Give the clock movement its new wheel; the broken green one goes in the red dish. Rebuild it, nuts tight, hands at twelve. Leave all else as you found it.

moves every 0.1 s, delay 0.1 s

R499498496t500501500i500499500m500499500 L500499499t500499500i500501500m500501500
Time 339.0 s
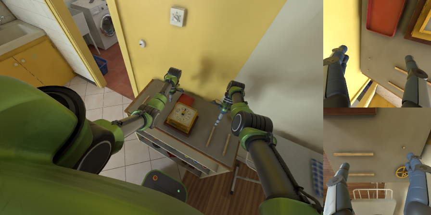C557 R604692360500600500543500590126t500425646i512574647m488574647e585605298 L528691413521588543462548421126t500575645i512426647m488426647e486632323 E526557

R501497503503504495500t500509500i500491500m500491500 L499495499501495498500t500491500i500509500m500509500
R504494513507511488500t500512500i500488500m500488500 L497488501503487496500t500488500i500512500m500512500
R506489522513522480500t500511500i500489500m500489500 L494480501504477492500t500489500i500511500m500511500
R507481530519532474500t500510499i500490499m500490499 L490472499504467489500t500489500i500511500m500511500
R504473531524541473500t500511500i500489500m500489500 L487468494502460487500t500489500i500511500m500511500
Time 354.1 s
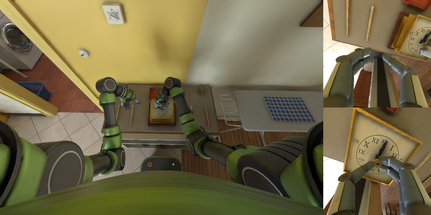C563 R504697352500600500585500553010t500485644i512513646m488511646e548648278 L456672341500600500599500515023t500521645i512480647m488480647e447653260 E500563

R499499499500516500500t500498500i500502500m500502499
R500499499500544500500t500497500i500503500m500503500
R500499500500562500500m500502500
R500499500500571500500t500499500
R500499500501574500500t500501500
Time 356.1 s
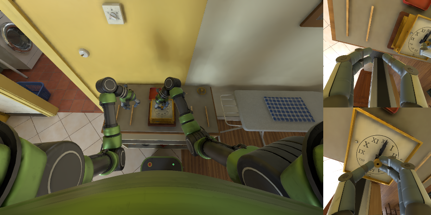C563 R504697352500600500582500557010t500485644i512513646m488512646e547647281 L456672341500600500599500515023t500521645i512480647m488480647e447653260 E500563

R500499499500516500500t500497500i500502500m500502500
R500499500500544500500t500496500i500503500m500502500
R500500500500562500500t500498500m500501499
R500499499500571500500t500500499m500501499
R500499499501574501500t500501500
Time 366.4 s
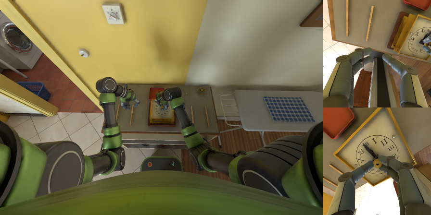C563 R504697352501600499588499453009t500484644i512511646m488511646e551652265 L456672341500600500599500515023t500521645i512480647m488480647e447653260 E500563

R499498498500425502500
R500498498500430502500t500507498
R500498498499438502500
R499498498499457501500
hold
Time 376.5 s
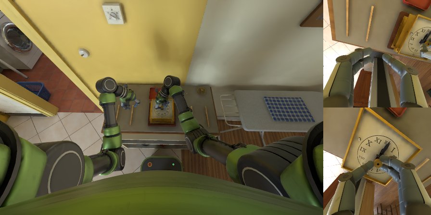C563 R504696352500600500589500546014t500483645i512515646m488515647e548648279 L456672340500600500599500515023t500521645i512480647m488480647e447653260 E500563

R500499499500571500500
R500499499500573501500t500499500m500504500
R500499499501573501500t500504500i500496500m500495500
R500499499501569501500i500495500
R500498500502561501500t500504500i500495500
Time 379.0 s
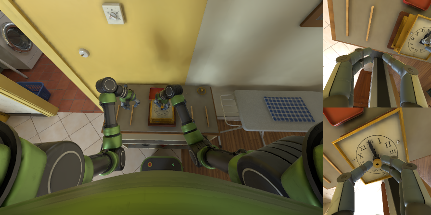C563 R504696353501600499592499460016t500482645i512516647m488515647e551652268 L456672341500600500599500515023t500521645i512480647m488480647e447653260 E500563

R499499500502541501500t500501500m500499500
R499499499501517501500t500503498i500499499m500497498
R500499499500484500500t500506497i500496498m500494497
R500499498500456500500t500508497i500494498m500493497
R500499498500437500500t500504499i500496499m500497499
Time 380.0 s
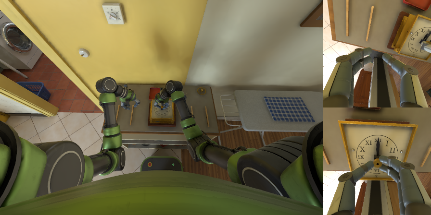C563 R504696352501600500595499531010t500485645i512513646m488511646e549649276 L456672341500600500599500515023t500521645i512480647m488480647e447653260 E500563

R500498499499458501500t500501500i500499500m500499500
R500498499500483501500t500499500i500501500m500501500
R500499499500516500500t500497500i500502500m500502500
R500499500500544500500t500496500i500503500m500503500
R500499500500562500500i500503500
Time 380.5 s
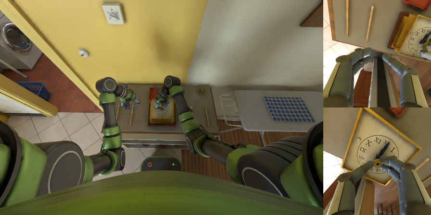C563 R504696352500600500585500552014t500483645i512515646m488513646e547647280 L456672340500600500599500515023t500521645i512480647m488480647e447653260 E500563

R500499499500571500500t500499500m500502499
R500499499501574500500i500503500m500504500
R500499499501574501500t500503501i500497501m500497501
R500499500501569501500m500497501
R499499500502561501500t500504500i500495500m500496500
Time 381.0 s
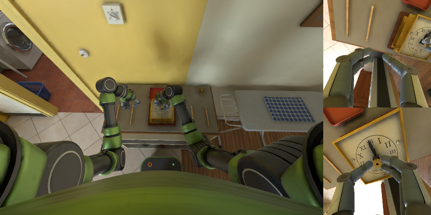C563 R504696352501600499592498460017t500482645i512517647m488515647e551652268 L456672341500600500599500515023t500521645i512480647m488480647e447653260 E500563

R499499500502541501500t500501500i500499500m500499500
R499499500501517501500t500504499i500497499m500497499
R500499499500484501500t500507497i500495498m500495498
R500499498500456500500m500494497
R500499498500438500500t500507498i500493498m500493498
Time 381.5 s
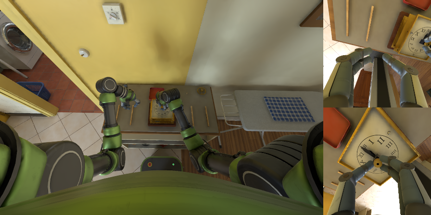C563 R504696353500600499579499438011t500485645i512514647m488512646e552653264 L456672341500600500599500515023t500521645i512480647m488480647e447653261 E500563

R500499498500429501500t500507497
R500499498500426501500t500508497i500493497
R500499498500425502500
R500498499500429502500t500508497
R500498499499438502500t500506498i500495499m500497499
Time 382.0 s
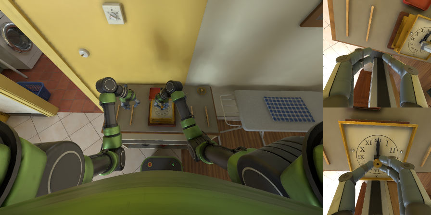C563 R504696352501600500595499531010t500485645i512513646m488511646e549649276 L456672341500600500599500515023t500521645i512480647m488480647e447653260 E500563

R500498499499459501500t500502500i500498500m500499500
R500498499499483500500t500499500i500501500m500501500
R499499499500516500500t500498500i500502500m500502500
R499499500500543500500t500497500i500503500m500503500
R500499500500562500500t500496500i500504500m500504500
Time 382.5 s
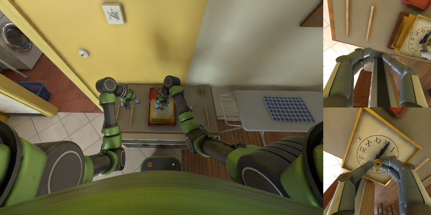C563 R504696352500600500589500546015t500483645i512515647m488514647e548648279 L456672340500600500599500515023t500521645i512480647m488480647e447653260 E500563

R500499499500571500500t500498500
R500499499500574500500i500503500
R500499499501574501500t500504500i500495500m500495500
R500499500502569501500
R500499500502561501500t500505500i500494500m500495500
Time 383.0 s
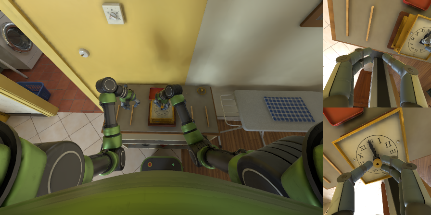C563 R504696353501600499587498451014t500483645i512515647m488513647e551652265 L456672341500600500599500515023t500521645i512480647m488480647e447653260 E500563

R499499500502541501500t500502500i500496500
R499499500501517501500t500503499i500498499m500497499
R500499499500484501500t500505497i500495497m500494497
R500499498500456500500t500505498
R500499498500437500500t500506498i500495498m500494498
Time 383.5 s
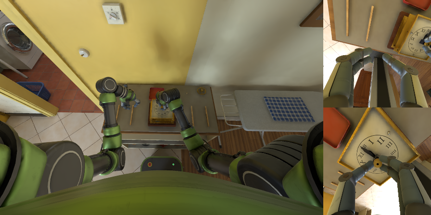C563 R504696353500600499579499438010t500485645i512512646m488511646e552653264 L456672341500600500599500515023t500521645i512480647m488480647e447653261 E500563

R499498498500429501500
R499498499500426501500
R499498498500426502500t500507498i500495499m500495498
R500498498500430502500i500494498m500494497
R500498498500438502500t500508497
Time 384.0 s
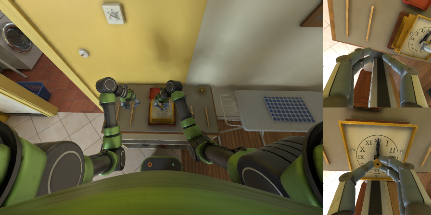C563 R504696352501600500598499522009t500485645i512512646m488511646e549650273 L456672341500600500599500515023t500521645i512480647m488480647e447653260 E500563

R500498499499457501500i500493498
R500498499499476501500m500493498
hold
hold
hold
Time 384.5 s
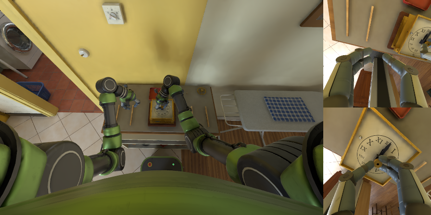C563 R504696352500600500577501564009t500486645i512512647m488511647e547647282 L456672340500600500599500515023t500521645i512480647m488480647e447653260 E500563

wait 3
R499499499500502500500t500503499i500497499m500496499
R499499499500507500500t500501500i500500501m500499500
R500499499501526500500t500498500i500502500m500501500
R500499499501547500500t500497500i500503500m500503500
R500500500500563500500t500496499i500504499m500503499
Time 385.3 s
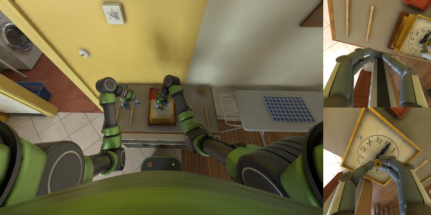C563 R504696352500600500585500552012t500484645i512513647m488513647e548648279 L456672341500600500599500515023t500521645i512480647m488480647e447653260 E500563

R500500499500571500500t500495500i500506500m500506499
R500499499500573500500m500506499
R500499499501573501500t500503501i500495500m500495500
R500498500501569501500t500509501i500494500m500495500
R500499500502561501500t500504500
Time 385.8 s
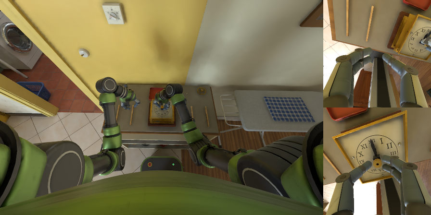C563 R504696352501600499592498460018t500481645i512516647m488516647e551652265 L456672341500600500599500515023t500521645i512480647m488480647e447653260 E500563

R499498500502541501500i500499499m500499499
R499499499501517501500t500503498i500497499m500498499
R500499498500484501500t500506497i500495498m500495498
R500500498500457500500t500505498i500496498m500496499
R500499498500438500500t500503499m500498500
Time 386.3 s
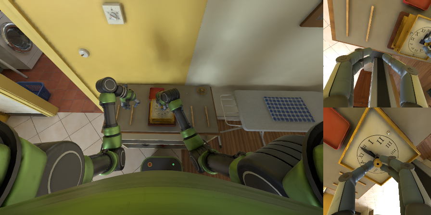C563 R504696353500600499574500433010t500485645i512513646m488512646e552653264 L456672341500600500599500515023t500521645i512480647m488480647e447653261 E500563

R500499498500429501500t500504499m500499500
R500499498500426501500t500505498i500496499m500498499
R500499498500426502500t500506498
R500498499500430502500t500507498i500495499m500497499
R500498498499438502500t500505498i500496498m500498499
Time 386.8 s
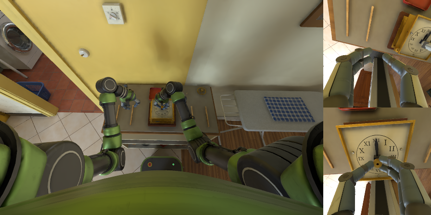C563 R504696352501600500598499521010t500485645i512513646m488512646e549649276 L456672341500600500599500515023t500521645i512480647m488480647e447653260 E500563

R500498499499458501500t500501500i500499500m500499500
R500498499500483500500t500499500i500501500m500501500
R500499499500516500500t500497500i500502500m500502500
R500499500500544500500t500496500i500503500m500503500
R500499500500562500500m500503500
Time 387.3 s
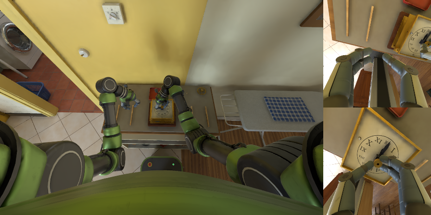C563 R504696352500600500582500557013t500484645i512514647m488513646e547647280 L456672340500600500599500515023t500521645i512480647m488480647e447653260 E500563

R500499499500571500500t500499500i500502500
R500499499501574501500t500499500i500503500m500503500
R500499499501574501500t500503501i500496500m500497501
R500499500501569501500
R500499500501561501500t500504500m500496500
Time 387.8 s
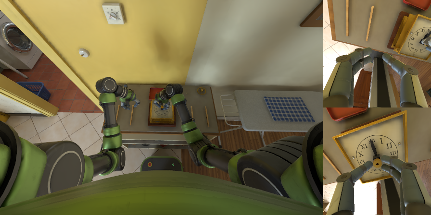C563 R504696352501600499591499460016t500482645i512516647m488516647e551652265 L456672341500600500599500515023t500521645i512480647m488480647e447653260 E500563

R499499500502541501500t500501499i500500499m500499499
R499499500502517501500t500504498i500498499m500498499
R500499499501484500500t500507497i500495498m500495498
R500499498500456500500
R500499498500437500500t500504499i500496499m500497499
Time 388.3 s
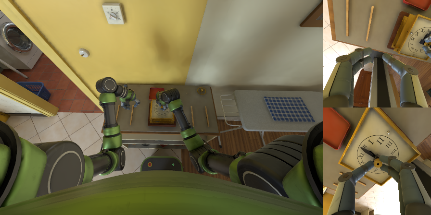C563 R504696353500600500574500433011t500485645i512513646m488512646e552653264 L456672341500600500599500515023t500521645i512480647m488480647e447653261 E500563

R500499498500429501500
R500499498500426501500t500505498m500497499
R500499498500426502500t500507498i500496499
R500498498499430502500i500495498m500496498
R500498499499438501500
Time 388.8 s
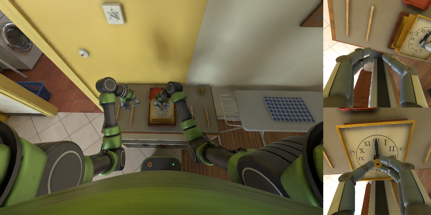C563 R504696352501600500599499512010t500485645i512513646m488512646e550650273 L456672341500600500599500515023t500521645i512480647m488480647e447653260 E500563

R500497499499457501500t500507498i500494498m500495499
R500496499
R500496499500490500500
hold
hold
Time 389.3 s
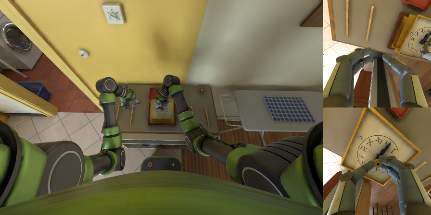C563 R504695352500600500577500564009t500486645i512513646m488512646e546647282 L456672340500600500599500515023t500521645i512480647m488480647e447653260 E500563

hold
hold
R500493499
R500488499
R500488498
R501492498
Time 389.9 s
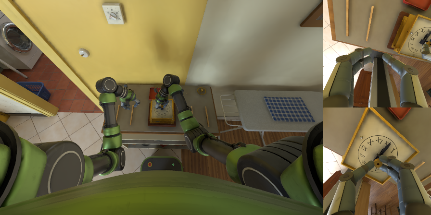C563 R504693352500600500577500564009t500486645i512513646m488512646e546646282 L456672341500600500599500515023t500521645i512480647m488480647e447653260 E500563

hold
hold
hold
R514502490500505500500 L515506502500501500500
R529505480500510500500 L531513506500503500500
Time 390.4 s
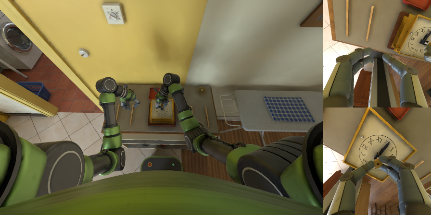C563 R504692352500600500577500563009t500486645i512513646m488512646e547647282 L457672341500600500599500515023t500521645i512480647m488480647e447653260 E500563

R546508467500516500500 L550521510500505500500
R558510459500520501500 L563526513500506500500
R564511454500523500500 L571529514501507500500
R566513453500524500500 L574530515501507500500
R564519454500525500500 L573531515501507500500
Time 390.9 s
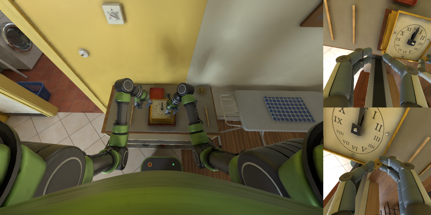C563 R523696339500600500590500544009t500486645i512513646m488512646e555653265 L477681346499600499600501508023t500521645i512480647m488480647e450653262 E500563

R559528457500525500500 L570530515500507499500
R547544466500519499500 L561527513500506499500
R533557475 L549521510500505499500
R519564485500505499500 L531513506
R509562492 L516506503501502499500
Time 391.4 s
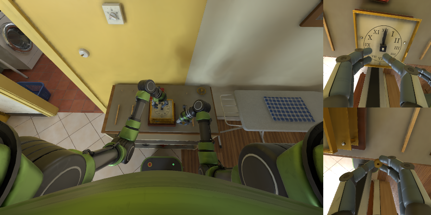C563 R543714325500600500598500519009t500486645i512513646m488512646e558654242 L502692352499600499600501499023t500521645i512480647m488480647e457651272 E500563

R503550496
R500537498
R499526498
R499519499t500504498i500495498m500496498
R500512499500499500500t500501499i500498499m500499499
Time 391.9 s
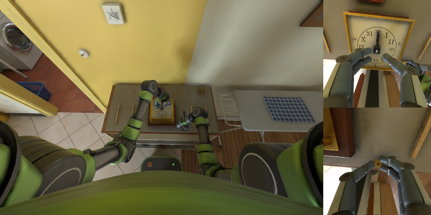C563 R544729324500600500598500518009t500486645i512513646m488512646e559654243 L504693352500600500600500498023t500521645i512480647m488480647e458650272 E500563

Rt500499500i500501500m500501500
Rt500498500i500502500m500502500
Rt500497500i500504500m500504500
Rt500496500i500505500m500505500
R500501499500501500500t500494501i500507501m500509501
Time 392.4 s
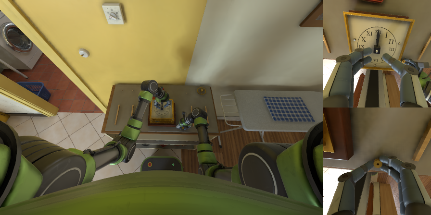C563 R545731324500600500598500519014t500483644i512515646m488514646e559654244 L504693352500600500600500498023t500521645i512480647m488480647e458650272 E500563

Rt500493501i500507501m500509501
Rt500493501i500507501m500508501
Rt500493501i500507501m500507501
hold
Ri500504501
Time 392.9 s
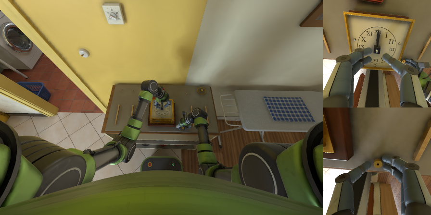C563 R545731324500600500598500518028t500477645i512521646m488522646e559654244 L504693352500600500600500498023t500521645i512480647m488480647e458650272 E500563

Rt500502500i500499500m500499500
Rt500506498i500495499m500495499 L499500500
Rt500509498i500494499m500494499
L499500500
Ri500495499m500495499
Rt500494502i500502501m500503501
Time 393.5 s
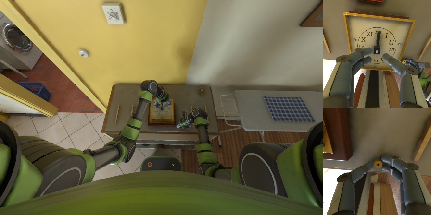C563 R545731324500600500598500518015t500485643i512519646m488516645e558654244 L504693352500600500600500498023t500521645i512480647m488480647e457650272 E500563

hold
Ri500503502
Rm500503501
Rt500497501
Ri500503501m500502501
Rt500498501m500502501
hold
Rt500497501
